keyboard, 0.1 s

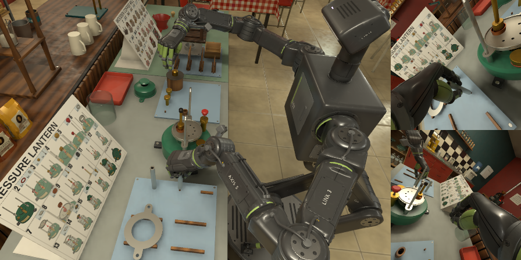R -73 557 902, -18 92 -34, -43 -38 -82, 0, tips 15 42 124, 24 51 125, 6 50 125, -10 41 60, -21 40 55. L -12 710 506, -5 100 2, 93 5 -36, 6, tips 15 -33 124, 24 -54 125, 6 -55 125, -10 -42 57, -22 -42 51. Base. Camera 808, 4 71 71, 100 -5 0

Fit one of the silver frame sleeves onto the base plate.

L> r7 x6
